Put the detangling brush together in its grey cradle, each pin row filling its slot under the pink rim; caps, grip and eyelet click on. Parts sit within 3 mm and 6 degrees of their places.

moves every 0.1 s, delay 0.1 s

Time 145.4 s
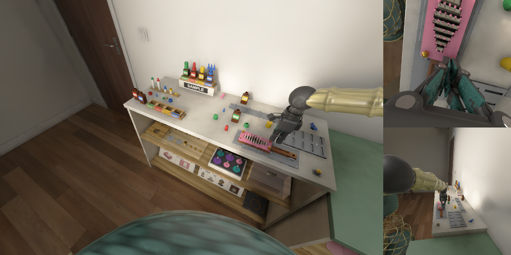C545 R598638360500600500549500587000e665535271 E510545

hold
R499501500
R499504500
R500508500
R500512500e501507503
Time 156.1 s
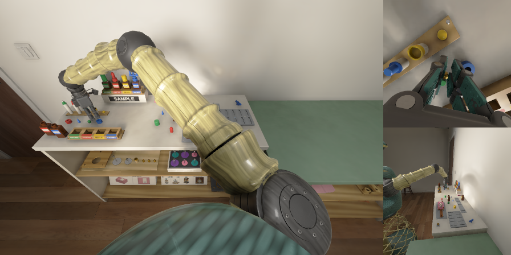C545 R354645410500600500565500424012e456542365 E458545

R527477492500492500500e530468508
R544489488500485500500e544466515
R553495487499480500500e549469517
R553497486499477499500e549473515
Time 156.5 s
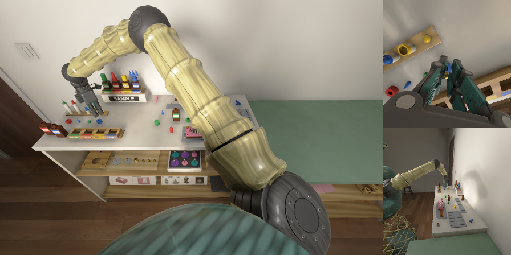C545 R367636407499600501576501435012e468529368 E458545

R553498485500474499500e549477514
R554499485500472499500e550483514
R555499486499470498500e552487514
R554499486499469498500e552491513
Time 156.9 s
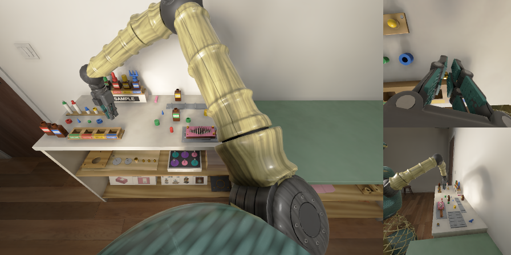C545 R391635400499600501595501470012e491518374 E458545

R553498486499467499500e553493512
R553498485500466499500e554496511
R553498486500466499500e555499509
R553499486500465499500e556502508
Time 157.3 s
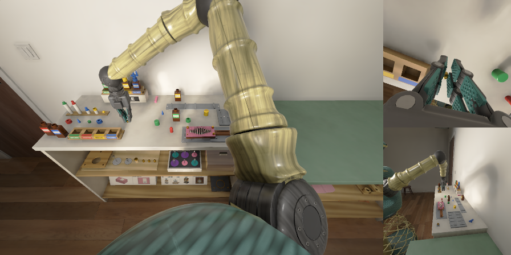C545 R414634394499600501598501520012e514515379 E458545

R553499486500465498500e556504506
R554499485500465498500e557506504
R554499485499466499500e558509502
R554499486499467499500e559511500
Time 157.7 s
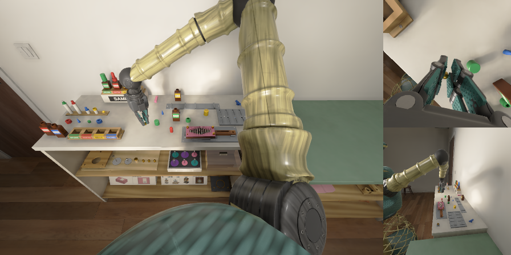C545 R437633388499600501575500566012e539516382 E458545

R554500486500468499500e559514498
R553501486500470499500e559516495
R553501486500472498500e560520493
R553501485500474498500e560524491
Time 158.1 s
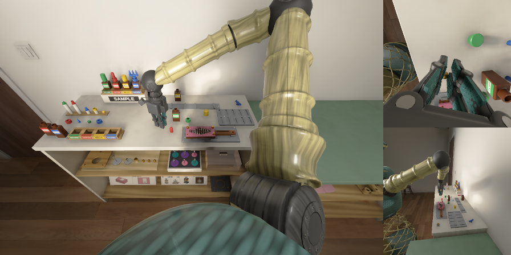C545 R460633382499600500537500593012e566521381 E458545

R552503486500477499500e560526488
R548504487500481499500e556529486
R539506489500486498500e546531489
R529507492500490498500e533526491
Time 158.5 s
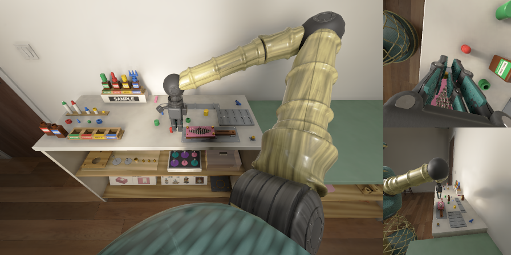C545 R482634376499600500506500600012e593533375 E458545

R517509496e518515495
R507509499e506506499
Re500501501
R500501500500499500500
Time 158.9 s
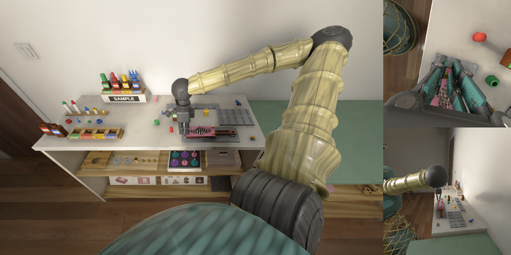C545 R488638374500600500500500600012e602541373 E458545

hold
hold
R499501499
R499503498
